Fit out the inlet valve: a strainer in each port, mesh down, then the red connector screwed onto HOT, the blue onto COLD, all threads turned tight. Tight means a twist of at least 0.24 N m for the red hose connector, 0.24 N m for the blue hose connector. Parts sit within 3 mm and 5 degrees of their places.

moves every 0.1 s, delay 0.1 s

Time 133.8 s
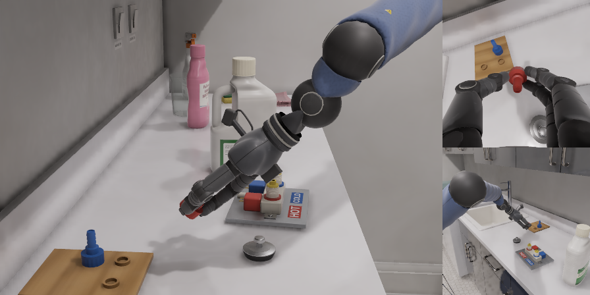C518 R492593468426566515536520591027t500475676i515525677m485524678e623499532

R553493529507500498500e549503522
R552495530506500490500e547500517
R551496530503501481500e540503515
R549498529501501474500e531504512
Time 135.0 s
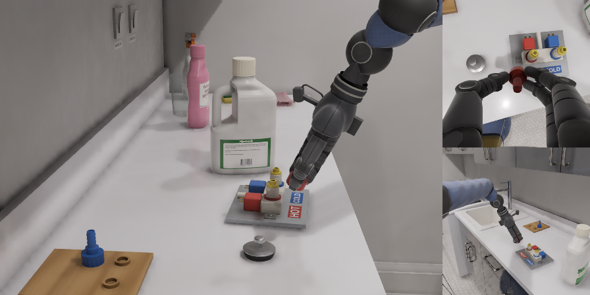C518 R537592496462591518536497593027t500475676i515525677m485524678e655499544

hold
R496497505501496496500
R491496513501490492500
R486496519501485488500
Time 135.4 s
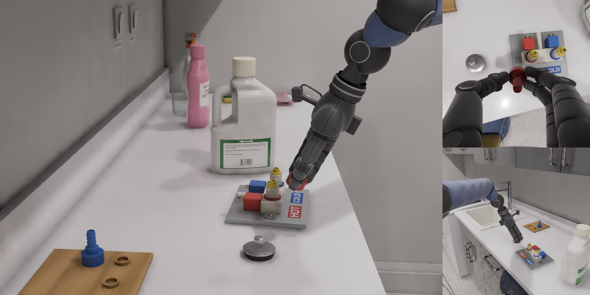C518 R537592496463591518536496593027t500475676i515525677m485524678e654499544

R483496523500482486500e484499495
R482495524499481486500e480496492
R483496523499482487500e477496490
R488501516497487488500e474498490
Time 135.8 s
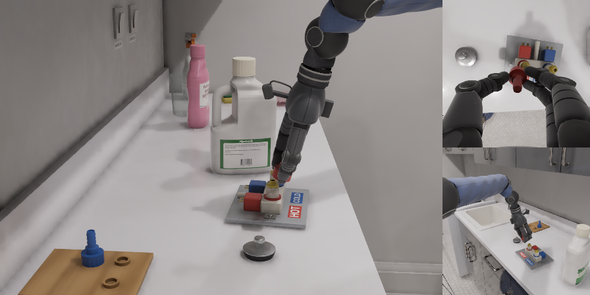C518 R530591506479597511509491599027t500475676i515525677m485524678e647498541

R492506508496493488500e473499489
R495509503496497489500e475494486
R498510501497499491500e479491483
R500509499498500495500e487495490
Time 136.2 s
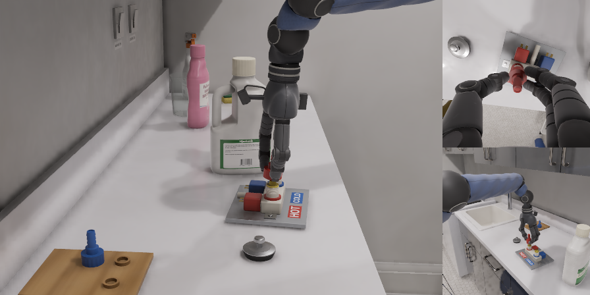C518 R526593511495600503494497600027t500475676i515525677m485524678e637496536

R501508499e493502498
R501508500
R501507500
R500504499500500500500
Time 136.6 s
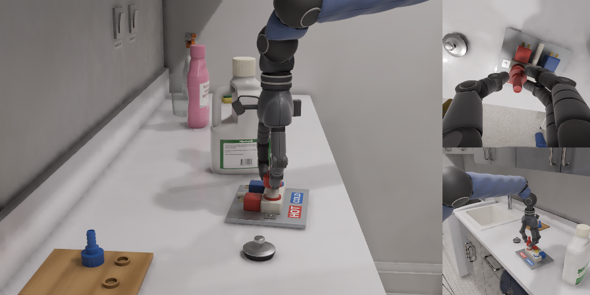C518 R526598511500600501494499600027t500475676i515525677m485524678e634494533

hold
hold
R500499498500521500500
R500499499500541500500
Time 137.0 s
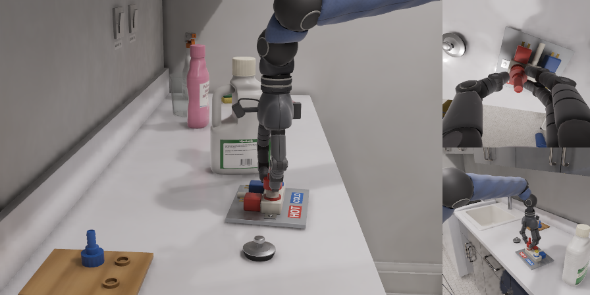C518 R526599512500600501497499600027t500476675i515525678m485525678e633495534

R499499499501550500500t500516495i500484495m500485495e495511507
R500499499501551500500
R500499499501552500500e496510507
R500499500500551500500
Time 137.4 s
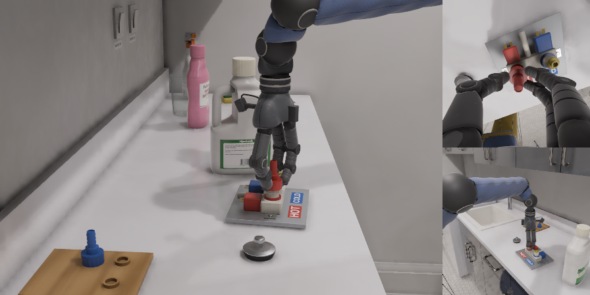C518 R526599512500600501564499577027t500476676i515525678m485525678e632499536

R500499499501551500500
R500499499501550500500e496510506
R501499499501550500500
R501499499500550500500e498509505
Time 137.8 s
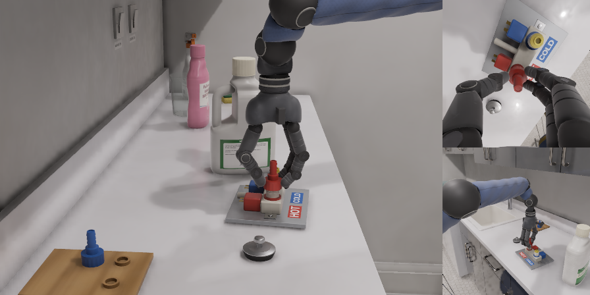C518 R525599512500600501599500514027t500475676i515525678m485524678e631503539

R501499500500551500500
R502499499500549500500
R502499499500549500500e497507504
R502499499500548500500e498502501
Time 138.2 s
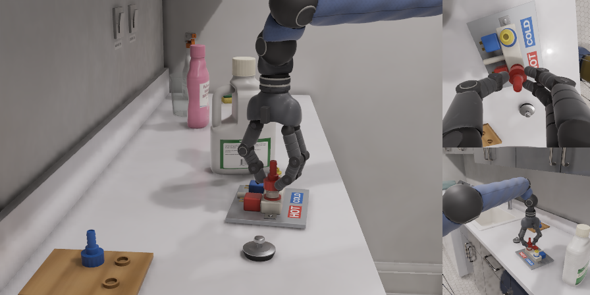C518 R526599513499600501583501444027t500475676i515524678m485524678e631506542

R502499499500548500500e498501500
R502499499500548500500e498502501
R502499498500548500500e498502501
R502499498500548500500e498502501
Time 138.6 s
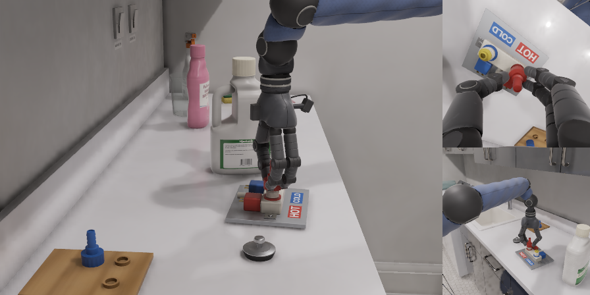C518 R526599513499600501527501404027t500475676i515524678m485524678e631506542

R502499498500548500500e499503501
R502499498500548500500e499503501
R502499498500549500500e499503501
R502499497499549500500e500502502
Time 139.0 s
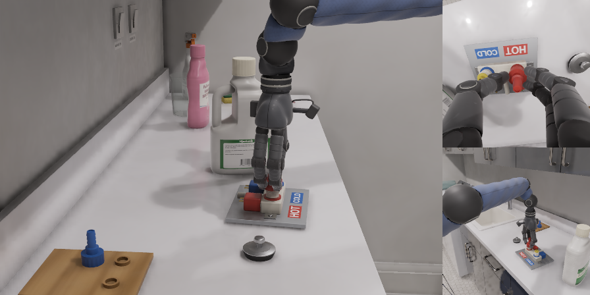C518 R526599513500600502458501409027t500475676i515524678m485524678e631506542

R502499497499548501500e500503502
R501499497500548501500e500503502
R501499497500548500500e499503501
R501499497500548500500e499503502
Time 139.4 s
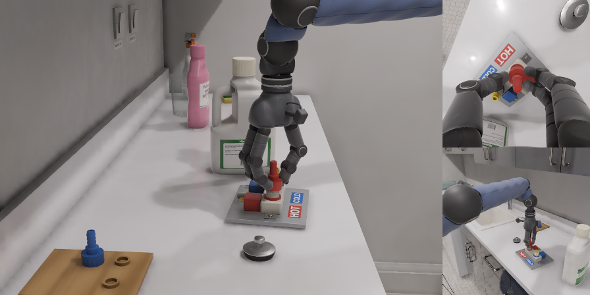C518 R527599513500600501413500451027t500475676i515524678m485524678e631506542

R501499497500548501500e500503502
R501499497500548501500e500503502
R500499497500548501500e499503502
R500499497500547501500t500516494i500487496m500487496e499503502
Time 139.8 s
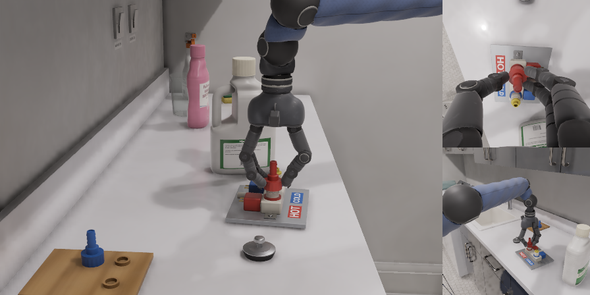C518 R527599512500600501402500520027t500475676i515524678m485524678e631506542

R500499497500533500500t500507497i500494498m500494498e500500500
Rt500499500i500501500m500501500e501496497
Rt500498500i500502500m500502500e501496498
R501499498500497501500t500497500i500503500m500503500
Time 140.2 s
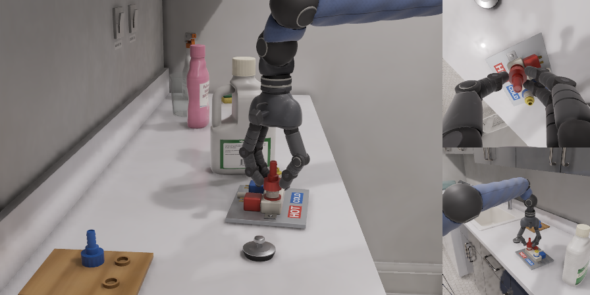C518 R527599512501600501421500562029t500474676i515526678m485525678e631506541

R501499498500483501500t500496500i500504500m500503500
R501499499500465500500t500495500i500505500m500505500e501497498
R500498499500455500500i500503500m500505500
R501498499500452500500t500497500m500503500e501493495
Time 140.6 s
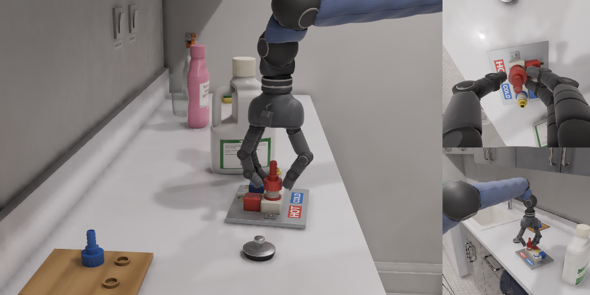C518 R527599512500600501408500540037t500470676i515530678m485529678e632504540

R501498500500452500500
R501498500500452500500e500492494
R500499499500452500500
R500498499500451500500e500493494
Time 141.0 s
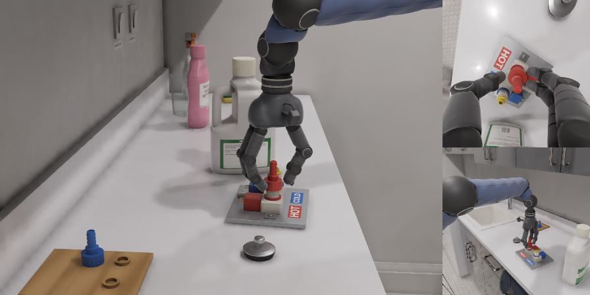C518 R527599512500600500404500471042t500467676i515531678m485532678e633500538

R500498500500450500500
R500498500500449500500e500491493
R500499499500449500500
R500498498500450500500e499491492
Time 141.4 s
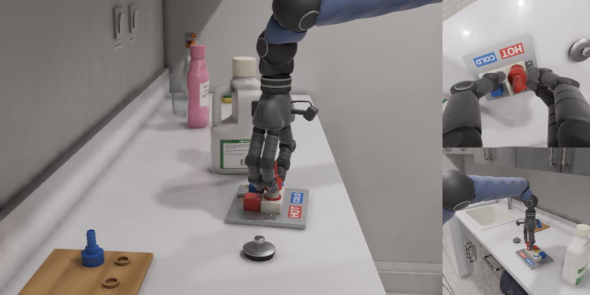C518 R526599513500600500456500410042t500467676i515531678m485532678e633496535

R500499499501450500500
R499498499500449500500e499490491
R500498499500450500500
R500498498500450500500e500490490
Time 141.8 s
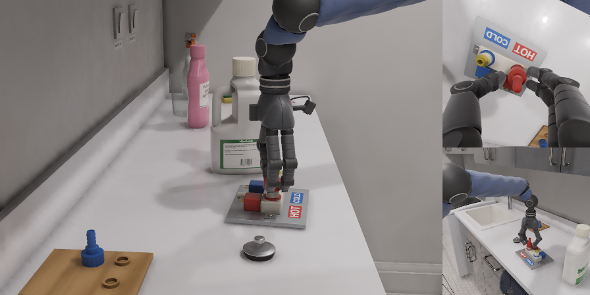C518 R526599513500600500528500404042t500467676i515531678m485532678e634492531

R500499498500449500500
R500498498500450500500
R500498497500450500500e499489489
R501499498500451500500
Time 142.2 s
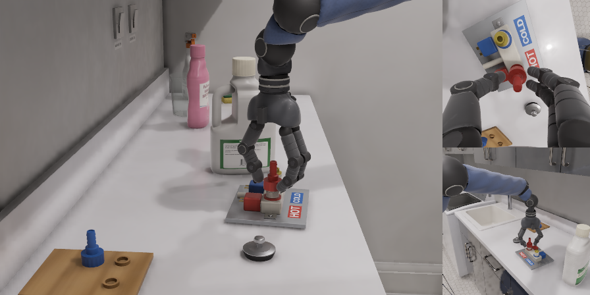C518 R526599513500600501586500448042t500467676i515531678m485532678e634487527

R500498498500452500500e499495494
R500498498500452500500e499500499
R501499498500452500500e499502501
R501499498500452500500e499502502
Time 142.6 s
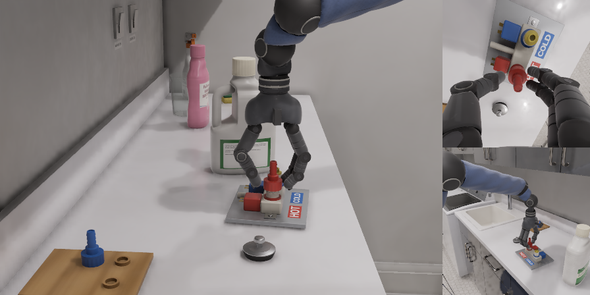C518 R526599512500600501600500508042t500467676i515531678m485532678e634484523

R501498498500452500500e499502502
R501498497500452500500e499502502
R501499497500452500500e499503502
R502499498500452500500e499502502
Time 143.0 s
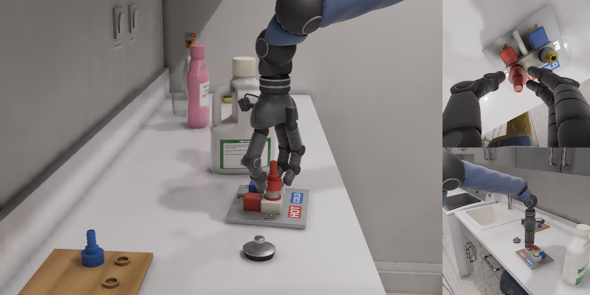C518 R526599512500600501564499577042t500467676i515531678m485532678e634483523

R502498499500451500500e499502502
R502498499500452500500t500506500i500495500m500493500e498502502
R501499498500452499500t500510500m500490500e498503502
R501499498500455499500t500506500i500495500m500495500e498503502
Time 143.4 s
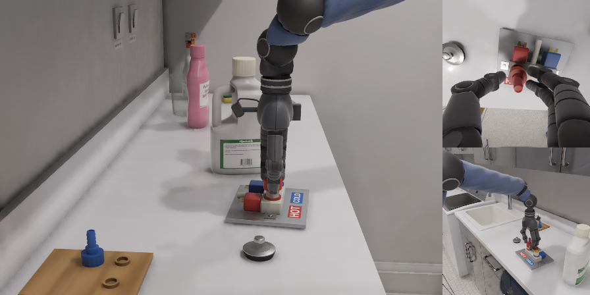C518 R526599512500600501507499600040t500468676i515530678m485531678e635483523

R501499499500471500500t500504500i500495500m500499500
R501498499500489500500t500502499i500497499m500496499
Rt500510496i500492497m500490497
Rt500513495i500490496m500488496
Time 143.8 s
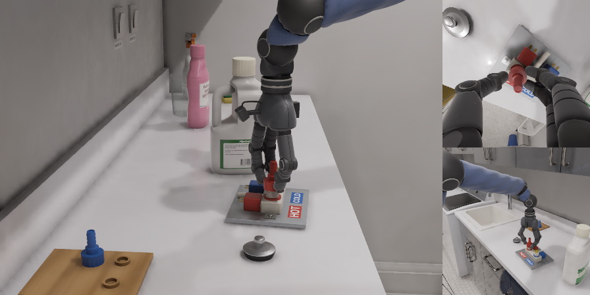C518 R526599512500600501464499593030t500474676i515527678m485526678e635483523

R500498498500504500500t500514495i500490497m500488496e498506506
R500498498500521500500t500512496i500491498m500490497e497514513
R500498498500540500500t500514495i500490497m500488496
R500498499500550501500t500513496
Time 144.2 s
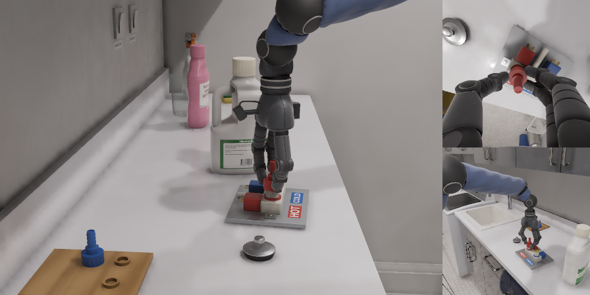C518 R526599512500600501484499599028t500475676i515525678m485525678e634486525

R500498499500552501500t500514495i500489497m500487496
R500498499500551500500t500516494i500488496m500486496e495513510
R500498499500552500500t500518494i500487496
R500498498501551500500m500485495
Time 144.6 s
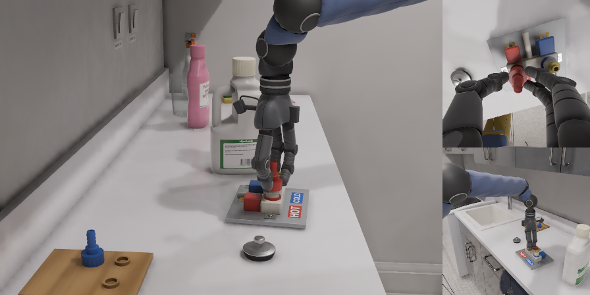C518 R526599512500600500556500583027t500475676i515525678m485525678e634492531

R500498499501550500500e495512509
R501498499500550500500
R501498499500550500500e497511508
R501498499500549500500
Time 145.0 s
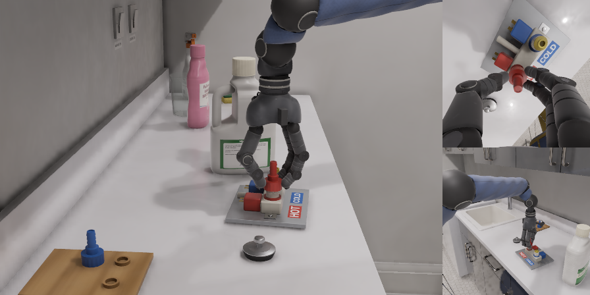C518 R526599512500600501597500524027t500475676i515525678m485524678e633496535

R501498499501549500500
R501498499500549500500e496510507
R502498499500549500500
R502498498500549500500
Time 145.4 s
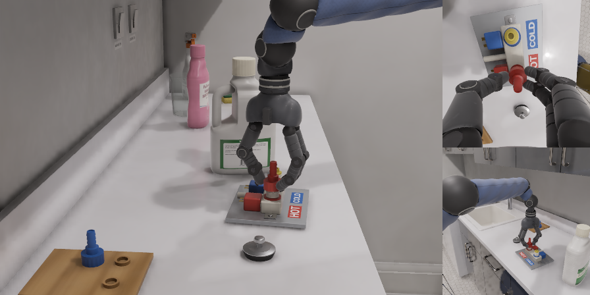C518 R526599513500600501589500454027t500475676i515525678m485524678e632500538

R502498498500550500500e497511506
R502498498500549500500
R502498498500549500500e497509505
R501498498500549500500
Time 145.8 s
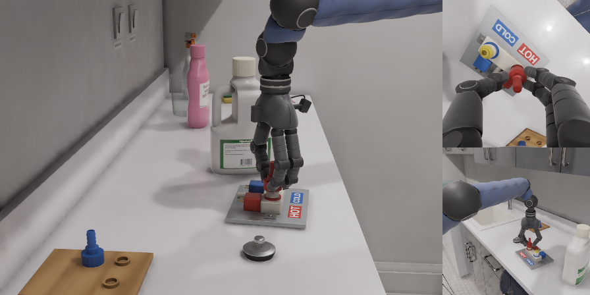C518 R526599513500600501536501407027t500474676i515524677m485524678e632504540

R501498498500549500500
R501498498500549500500e497507504
R502498498500550500500e499502501
R502498497500550500500e499502501
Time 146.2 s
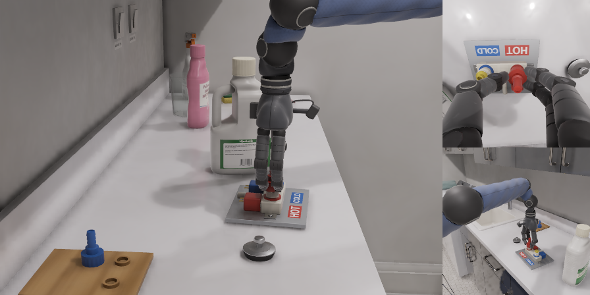C518 R526599513500600501465501406027t500475676i515524677m485524678e631507542

R501498497500549500500e499503501
R501498497500549500500e499502501
R501498497500549501500e500502501
R501498497500549501500e500503502
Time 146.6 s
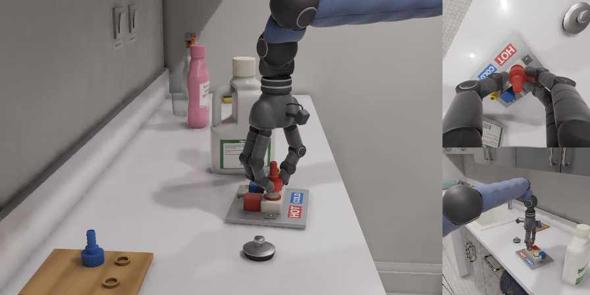C518 R527599513500600501412501453027t500475676i515524677m485524678e631507542

R501498497500549500500e499503502
R500498497500550500500e498503501
R500498497500549501500e499502501
R500498497500549501500e499502501
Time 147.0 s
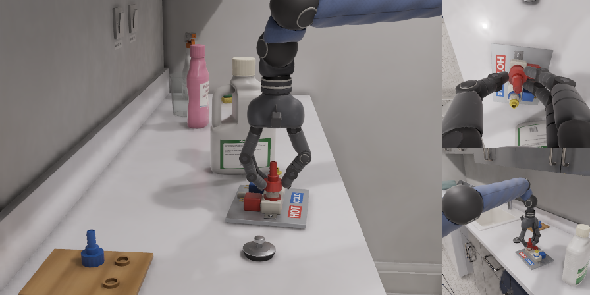C518 R527599512500600501403500523027t500475676i515524677m485524678e631507542

R500498497500544500500t500513495i500492497m500490497e499502501
R500498498500526500500t500504499i500497499m500497499e499499499
Rt500499500i500501500m500501500e501495497
R501498498501499500500t500498500i500502500m500502500
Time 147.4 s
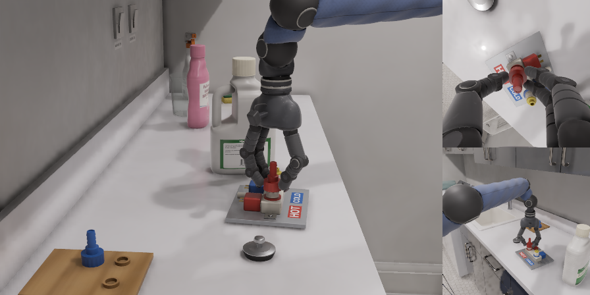C518 R527599512500600500426500567029t500474676i515525678m485525678e631506542

R501498498500493500500t500497500i500503500m500503500
R501499499500476500500t500495500i500504500m500504500
R501499500500460500500t500495500i500504500m500504500e502496498
R501499500500452500500i500503500
